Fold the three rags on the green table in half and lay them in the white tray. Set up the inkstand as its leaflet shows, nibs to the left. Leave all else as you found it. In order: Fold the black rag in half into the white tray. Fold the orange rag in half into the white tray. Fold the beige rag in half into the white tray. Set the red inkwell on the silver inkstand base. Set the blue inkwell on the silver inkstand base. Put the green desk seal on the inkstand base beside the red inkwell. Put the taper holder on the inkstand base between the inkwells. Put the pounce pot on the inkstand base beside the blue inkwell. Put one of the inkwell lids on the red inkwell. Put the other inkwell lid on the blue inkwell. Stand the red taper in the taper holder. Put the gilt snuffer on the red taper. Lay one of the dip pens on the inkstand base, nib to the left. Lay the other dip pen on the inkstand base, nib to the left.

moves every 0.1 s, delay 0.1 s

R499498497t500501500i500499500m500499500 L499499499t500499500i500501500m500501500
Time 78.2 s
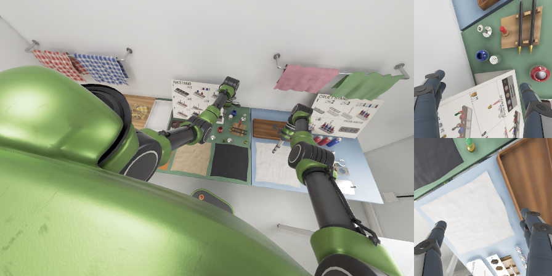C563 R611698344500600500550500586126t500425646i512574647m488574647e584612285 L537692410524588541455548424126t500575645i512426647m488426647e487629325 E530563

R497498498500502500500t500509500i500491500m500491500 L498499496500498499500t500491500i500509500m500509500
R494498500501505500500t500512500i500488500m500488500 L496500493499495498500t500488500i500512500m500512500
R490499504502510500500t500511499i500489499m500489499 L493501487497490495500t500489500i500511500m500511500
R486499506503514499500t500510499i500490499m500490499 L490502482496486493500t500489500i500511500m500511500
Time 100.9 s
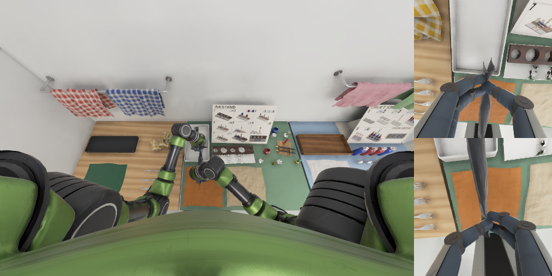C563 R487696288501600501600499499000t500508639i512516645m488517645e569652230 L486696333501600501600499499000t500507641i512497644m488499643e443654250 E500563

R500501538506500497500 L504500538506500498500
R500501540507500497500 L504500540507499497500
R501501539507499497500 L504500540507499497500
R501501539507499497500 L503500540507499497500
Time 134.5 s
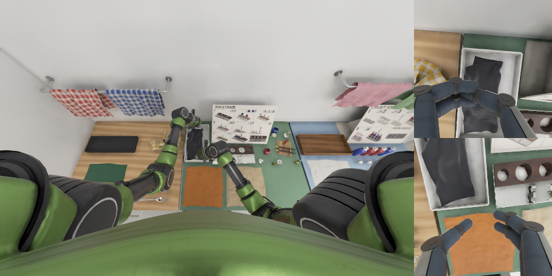C563 R498707318504599513600496499037t500472645i512527646m488527646e557654236 L476709378495597525600506499000t500475624i512485618m488486618e448647279 E500563

R544503464498500497500 L494507499500500505500
R544503464499500497500 L494507499500500504500t500529520
R544503464498500497500 L493507499500500504500m500498494
R542504464498500497500 L493507500500500503500
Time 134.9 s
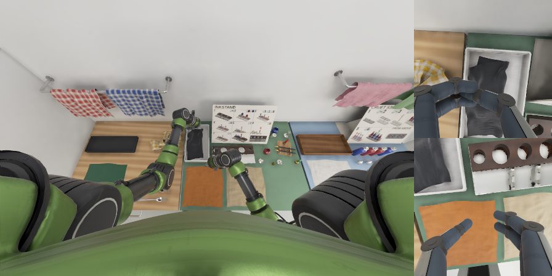C563 R513708306507599511600493499037t500472645i512527646m488527646e563651221 L474712378489596525599511499000t500475624i512485618m488486618e448647280 E500563

R541507463 L493507500500500503500t500529521
R539510461497501498500 L493509501i500499492
R538512460497501499500 L493509501
R536513459497500499500 L493509501
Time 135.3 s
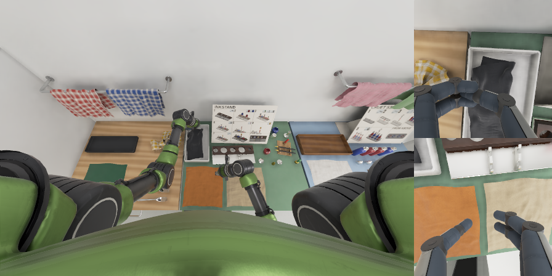C563 R527710294509599509600491499037t500472645i512527646m488527646e564645206 L471714379486596524599515499000t500475624i512485618m488486617e448647281 E500563

R537514459497500500500 L493509501
R536514459497500500500 L492509501i500499491
R533513462497501500500 L492509502
R522509473 L492509502
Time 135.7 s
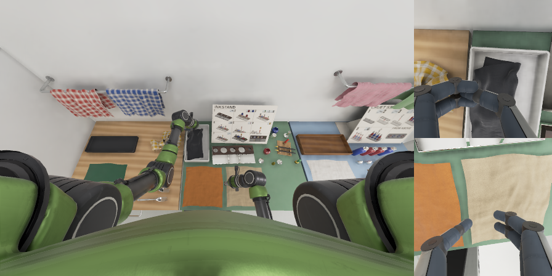C563 R540715280509599505600491499037t500472645i512527646m488527646e552639193 L469718379486596524599515499000t500475624i512485618m488486617e447647282 E500563

R511505486498500499500 L493509502
R504501495
L498503500
hold
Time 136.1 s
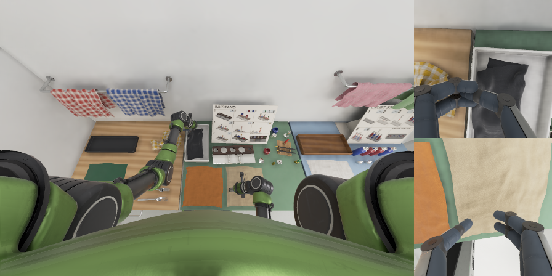C563 R546717273510599503600490499037t500472645i512527646m488527646e542636190 L467721380486596524599515499000t500475624i512485617m488486617e447646283 E500563

hold
hold
Lt500523515i500503503m500504502
Lt500526518i500504503
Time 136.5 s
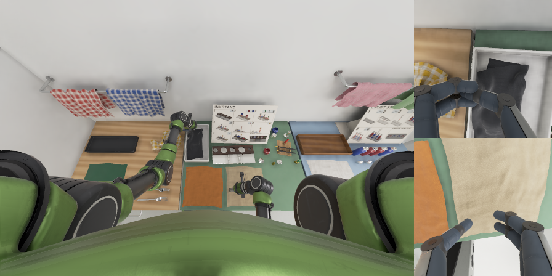C563 R546717273510599503600490499037t500472645i512527646m488527646e541636190 L467721380486596525599515499000t500475624i512485617m488486617e447646283 E500563

Lt500525517i500493506m500493506
Lt500525516i500487507m500485507
R500500499 Lt500525515i500483507m500484507
Li500483507m500483507
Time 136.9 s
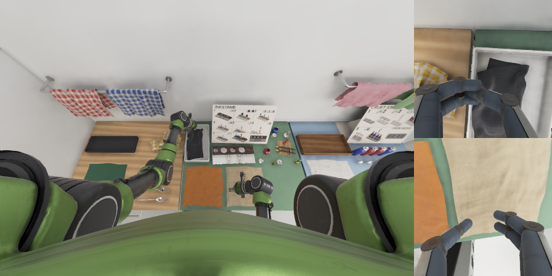C563 R546717273510599502600490499037t500472645i512527646m488527646e541636190 L467721380486596524599515499000t500481628i512488623m488489623e447646283 E500563

Lt500524515i500483507m500483507
hold
Lm500483507
Li500483506
hold
Lt500523514i500484506
Lm500484507
Li500484506
hold
Li500484506m500484506
Lm500484506
hold
Li500484506
hold
hold
hold
Li500484506
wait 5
Lt500516510
Lt500522514
Lt500521512
Lt500526516i500484506
hold
hold
Lt500526516i500484506m500483506
hold
Li500483506m500483506
Lt500526516i500483506
Lm500483506
Li500483506
Lt500526516i500483506m500483506
Lt500525515
Lt500531517i500479509m500481508
Lt500557521i500463517m500463517
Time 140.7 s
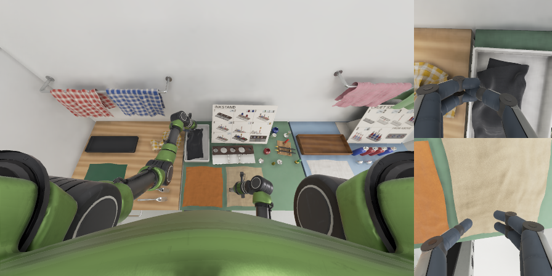C563 R546717273510599502600490499037t500472645i512527646m488527646e542636190 L467721380486596525599515499000t500481631i512487628m488487628e447646283 E500563

Lt500580519i500449519m500449519
Lt500579507i500448511m500447511
Lt500548493i500473502m500472502
Li500486498m500486498
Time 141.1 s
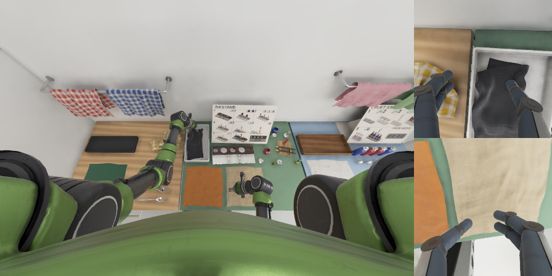C563 R546717273510599502600490499037t500472645i512527646m488527646e542636190 L467721380486596525599515499111t500561651i512433648m488434648e447646283 E500563

Lm500495499
hold
Lt500498500i500493497m500493497
Lt500495500i500482490m500482490
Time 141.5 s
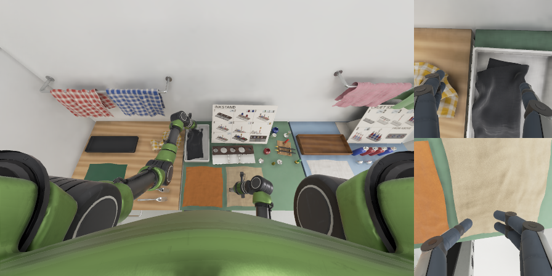C563 R546717273510599502600490499037t500472645i512527646m488527646e542636190 L467721380486596525599515499126t500576646i512425646m488425646e447646283 E500563

Lt500479505i500482489m500481489
Lt500468506i500487492m500487492
Lt500468504
Lt500472500
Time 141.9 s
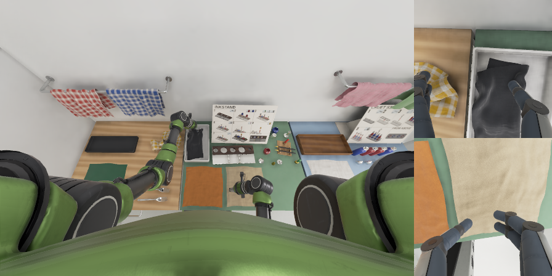C563 R546717273510599502600490499037t500472645i512527646m488527646e542636190 L467721380486596525599515499126t500550651i512407636m488407636e447646283 E500563

Lt500480497
Lt500485496
Lt500489495
hold
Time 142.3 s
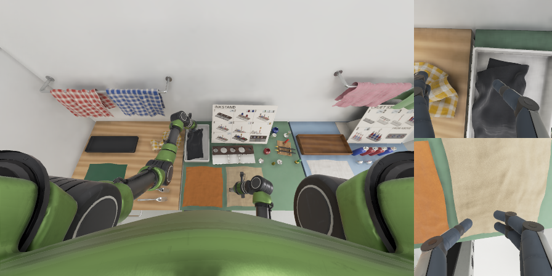C563 R546717273510599502600490499037t500472645i512527646m488527646e542636190 L467721380486596525599515499101t500524648i512406635m488406636e447646283 E500563

hold
hold
L497501499500500502500
L494503499501500505500
L490507498501500509500
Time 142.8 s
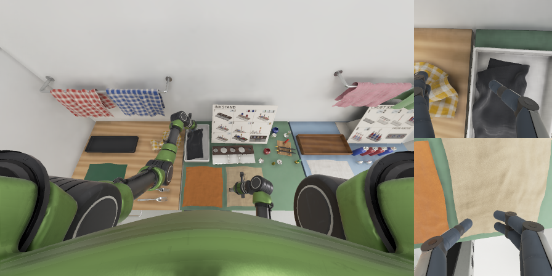C563 R546717273510599502600490499037t500472645i512527646m488527646e542636190 L466722380485596524599516499096t500519645i512406635m488406636e447646283 E500563

L487509498501500512500
L486511498500500513500
L487510499500500512500
L491510499500500508500
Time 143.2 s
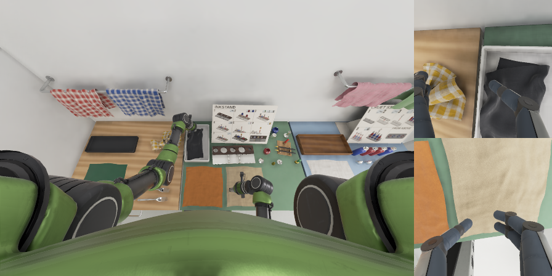C563 R546717273510599503600490499037t500472645i512527646m488527646e542636190 L462725380472593525596529499096t500519645i512406635m488406636e448646284 E500563

L496509499
L499509499
L500509500
L500509500
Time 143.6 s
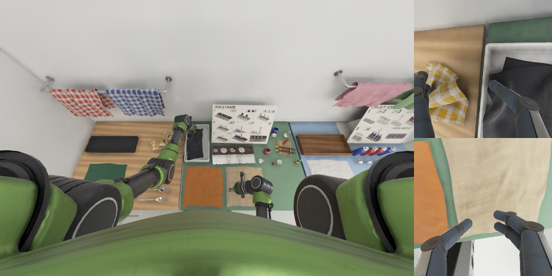C563 R546717273510599502600490499037t500472645i512527646m488527646e542636190 L460728380468591525594534499096t500519645i512406635m488406636e448645285 E500563

L499509500
L499507500
L499505500
L500503500
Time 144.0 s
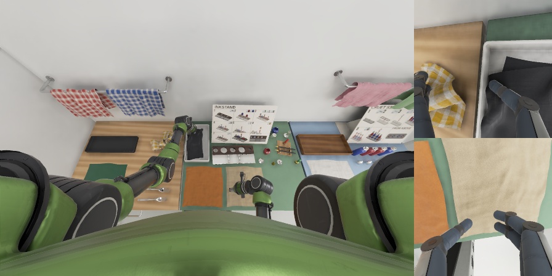C563 R546717273510599502600490499037t500472645i512527646m488527646e541636190 L460731380468591525594534499096t500519645i512406635m488406636e449644287 E500563

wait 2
Lt500501501
Lt500501502
Lt500502502
Lt500503502
L500501499t500504501
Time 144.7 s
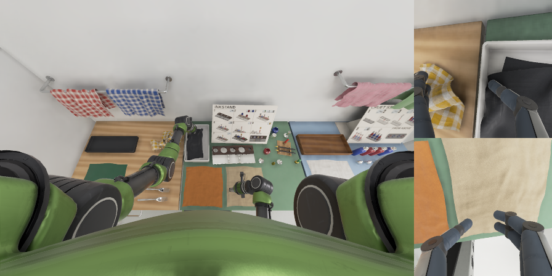C563 R546717273510599503600490499037t500472645i512527646m488527646e541636190 L460732381468591525594534499095t500518646i512406635m488406636e449644287 E500563

L500502499t500505501
L501502500t500506500
L501502502
L501502504t500507500
L501502506t500507501
L500502506
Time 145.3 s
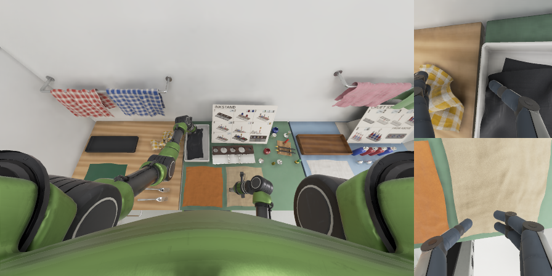C563 R546717273510599503600490499037t500472645i512527646m488527646e542636190 L460732382468591525594534499096t500519645i512406635m488406636e449643289 E500563

L500501507t500506503
L500501507t500505504
L500502507t500503504
L500503507t500502504
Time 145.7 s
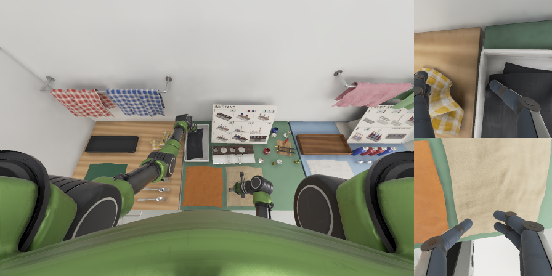C563 R546717273510599503600490499037t500472645i512527646m488527646e541636191 L460732384468591525594534499097t500520646i512406635m488406636e449642292 E500563

L500503506t500502503
L499503504t500504501
L499503502t500507499
Lt500509497
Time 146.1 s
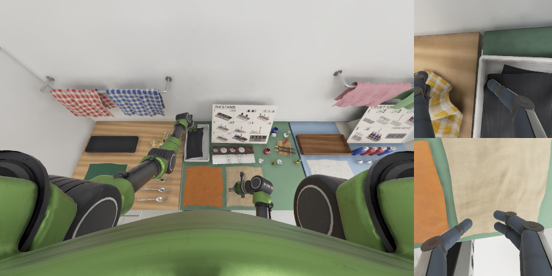C563 R546717273510599503600490499037t500472645i512527646m488527646e541636191 L461732387468591525594533499093t500516647i512406635m488406636e450640295 E500563

Lt500511497
Lt500511498
Lt500508501
Lt500504504
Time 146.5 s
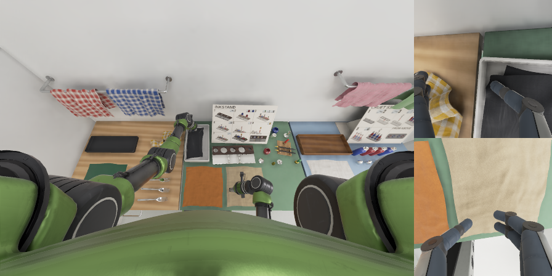C563 R546717273510599502600490499037t500472645i512527646m488527646e542636190 L461732387468591525594534499100t500523642i512406635m488406636e450639295 E500563

Lt500502505
L500502500
L500503501
L500503504
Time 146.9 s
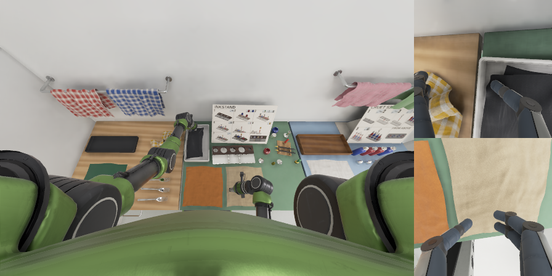C563 R546717273510599503600490499037t500472645i512527646m488527646e541636191 L461732387468591525594533499099t500522645i512406635m488406636e450639296 E500563

L500503505
L501503506
L502502506
L502502505
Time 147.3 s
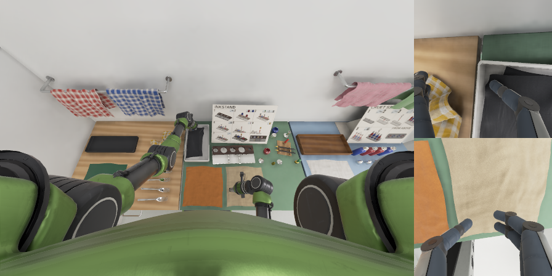C563 R546717273510599503600490499037t500472645i512527646m488527646e542636191 L461732389468591525594533499097t500520646i512406635m488406636e450638298 E500563

L501502503
hold
L500502500
hold
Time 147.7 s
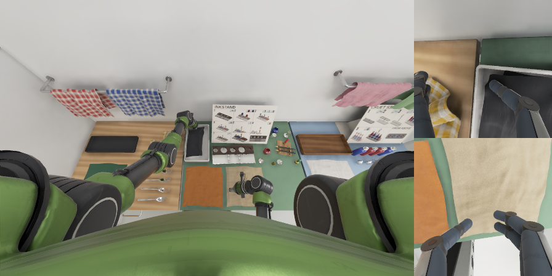C563 R546717273510599503600490499037t500472645i512527646m488527646e541636190 L462732390468591525594533499097t500520646i512406635m488406636e451636300 E500563

hold
L500499499
L500495499
L500489498
L501483498
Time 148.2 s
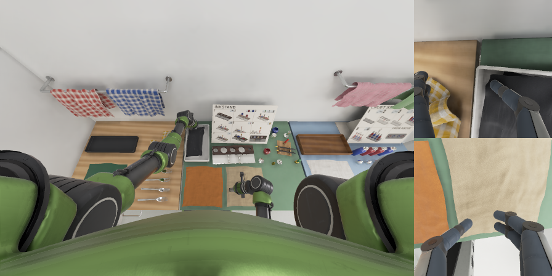C563 R546717273510599502600490499037t500472645i512527646m488527646e542636190 L462731390468591525594534499099t500522646i512406635m488406636e451636300 E500563

L501479497t500501501
L502478496
L507478491500500497500
L513478485500500494500
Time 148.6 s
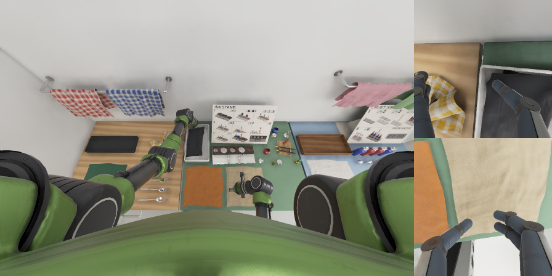C563 R546717273510599502600490499037t500472645i512527646m488527646e541636190 L462725389468591525594534499102t500525648i512406635m488406636e450639295 E500563

L518477479500500491500
L521476476500500489500
L521476474500499489500
L522476474500500488500
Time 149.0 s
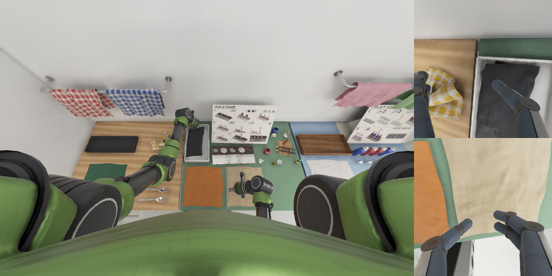C563 R546717273510599502600490499037t500472645i512527646m488527646e541636190 L468718384476594525597525499102t500525648i512406635m488406636e449644286 E500563

L522477474500500488500
L522478475500500489500
L518481479500500491500
L514485483500500493500
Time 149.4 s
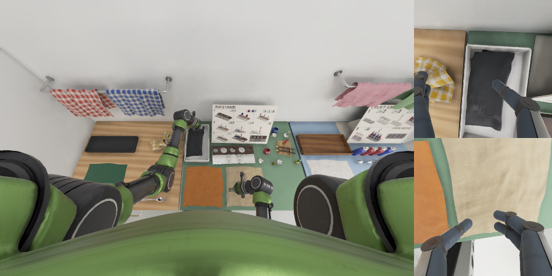C563 R546717273510599502600490499037t500472645i512527646m488527646e542636190 L476710375489596525599512499102t500525648i512406635m488406636e448649277 E500563

L508490490500500495500
hold
L501498498
L500500499
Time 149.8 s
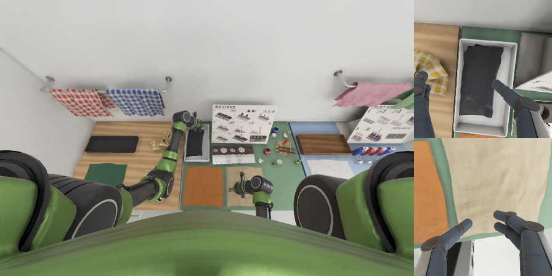C563 R546717273510599503600490499037t500472645i512527646m488527646e542636190 L479706371495597525600505499102t500525648i512406635m488406636e447650272 E500563

hold
R499500499t500496500i500504500m500504500 L500500498t500506498i500525512m500524511
R494499499 L501500492499500500500i500532512m500532511
R488499498500500501500 L503500485498500500500t500505498i500527508
R480499497500500502500 L505501474497500499500i500516502m500517502
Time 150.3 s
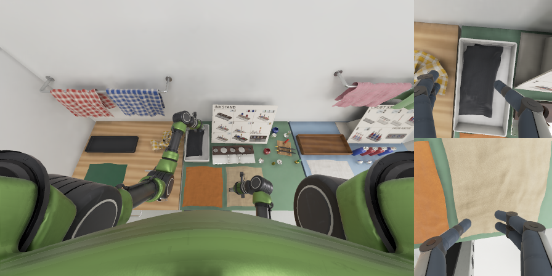C563 R545717273510599502600490499042t500470645i512529646m488529646e543636190 L480706370496597525600505499087t500529647i512425645m488425645e447650272 E500563

R474499496500500503500 L506501466496500499500i500512500m500513500
R470498496500500503500 L507502461495500498500i500512500m500512500
R468498496499500503500 L508502459495500498500i500512500m500512500
R467498496499500504500 L508503459495500498500i500512500m500513500
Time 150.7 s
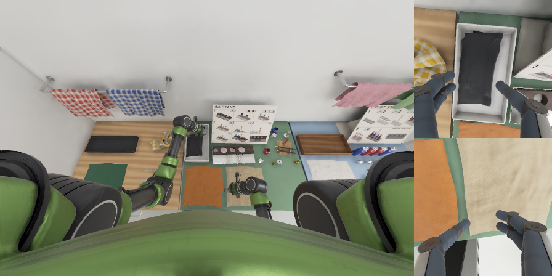C563 R538717273508600502600492499045t500469645i512531646m488531646e556636188 L481706360497598521600504499069t500531646i512445647m488446646e447652265 E500563

R467499497499500504500 L507503459495500499500i500512500m500512500
R467499497500500504500 L507503459495500499500i500512500m500512500
R468498496500500503500 L507502459495500499500i500512500m500512500
R468499496500500503500 L507503460495500498500t500497499i500501500m500501500
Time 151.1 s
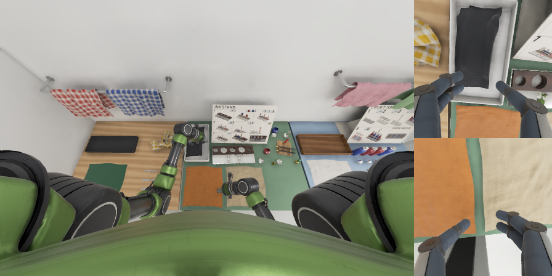C563 R526716272504600501600496499045t500469645i512531646m488531646e573637194 L484707347498599515600502499054t500531646i512459647m488460646e445654255 E500563

R468500495499500503500 L507504461495500498500t500488497i500507499m500507499
R468503493 L506509464496500499500t500499500i500502500m500501500
R470507491 L505514468496500500500t500493499i500510499m500510499
R471509490 L505518470496500501500t500507501i500503500m500502500
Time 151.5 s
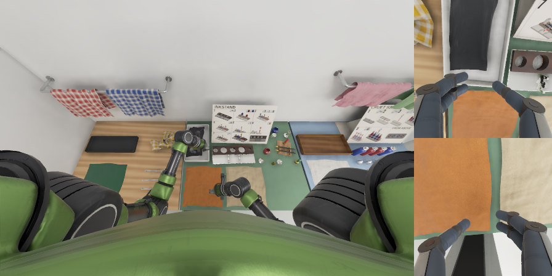C563 R515716270501600500600499499045t500469645i512531646m488531646e584639204 L486709333500600510600500499041t500525644i512467646m488467646e442654246 E500563

R472511489 L505519472t500506501
R471510489500500500500 L504520471497500500500
R471511489 L504519472497500500500m500499501
R471510489 L504519471496500500500
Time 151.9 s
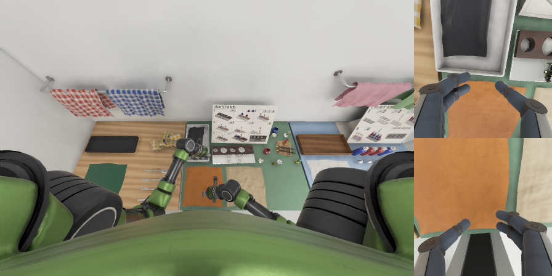C563 R506720267501600500600499499045t500469645i512531646m488531646e589642217 L488715323499600506600501499043t500531645i512470646m488470646e440654240 E500563

R471511488 L504519472497500500500
R471511488500500500500 L504519471497500500500
R473511489 L504519473497500501500
R480512492 L503518479
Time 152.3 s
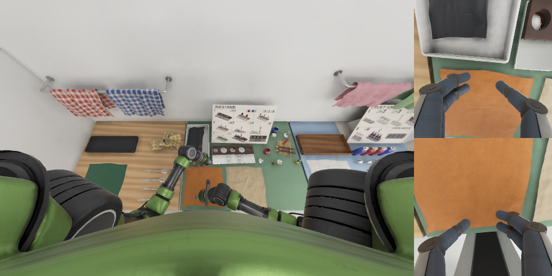C563 R496724263501600500600499499045t500469645i512531646m488531646e588646228 L490722314499600502600501499044t500531645i512470646m488469647e437653235 E500563

R488514495 L502517488
R495515498500500500500 L500516495
R499515499 L500516498
R500513500 L500514499
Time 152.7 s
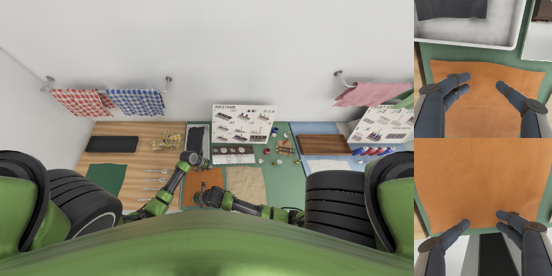C563 R490728262501600500600499499045t500469645i512531646m488531646e585648233 L491728308498600500600502499044t500531645i512470646m488469647e436653234 E500563

R501511499 L500511500
hold
R500503499
hold
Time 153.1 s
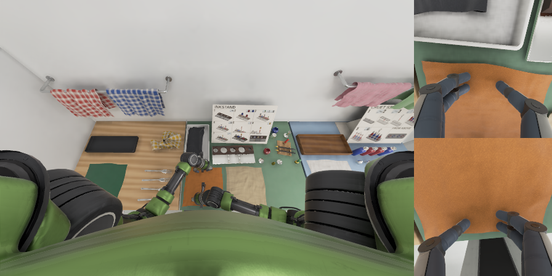C563 R491732261501600500600499499045t500469645i512531646m488531646e584648233 L490732308498600500600502499044t500531645i512470646m488469647e436653234 E500563

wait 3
L500500499
R499500500
hold
hold
R500499500
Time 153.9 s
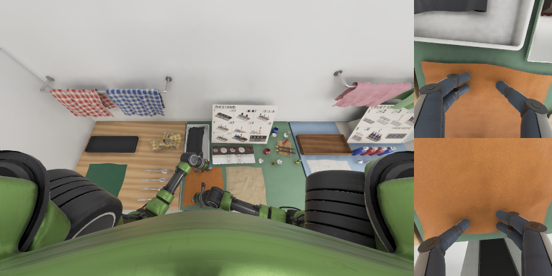C563 R490733262501600500600499499045t500469645i512531646m488531646e583648233 L490733308498600500600502499044t500531645i512470646m488469647e436653234 E500563

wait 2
R500501500
R500502500 L500501500
R500503500 L500502500
R500503499 L500504500
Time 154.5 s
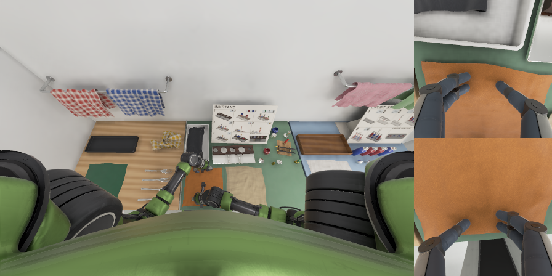C563 R490733262501600500600499499045t500469645i512531646m488531646e583648233 L490733308498600500600502499044t500531645i512470646m488469647e436653234 E500563

R500504499 L500504499
R500504499 L500504499
R500504500 L500504499
R499503500
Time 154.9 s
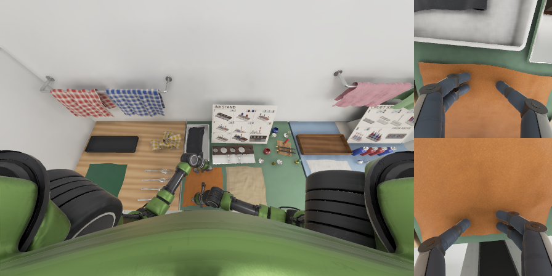C563 R490734262501600500600499499045t500469645i512531646m488531646e583648233 L490734308498600500600502499044t500531645i512470646m488469647e437653235 E500563

hold
R500502499
hold
Rm500499500
Rt500498501
Rt500503500i500496500m500496500 Lt500497501i500503501m500505500
